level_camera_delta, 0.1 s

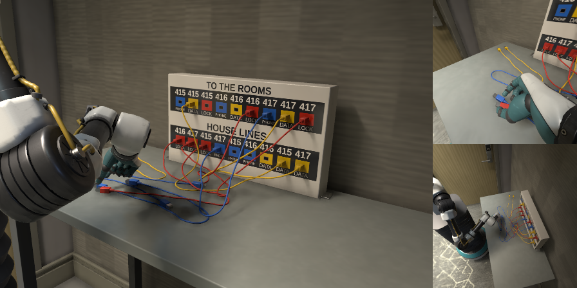R -279 325 853, -58 81 11, 18 0 98, 15, tips 15 26 124, 15 68 125, 6 43 74, -10 41 66, -21 40 59. Base. Camera 1219, 1 26 97, 100 -3 0

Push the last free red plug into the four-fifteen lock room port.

R497501499500500500499t500500500i499501500m500500500r500500499l500500500 B500500500
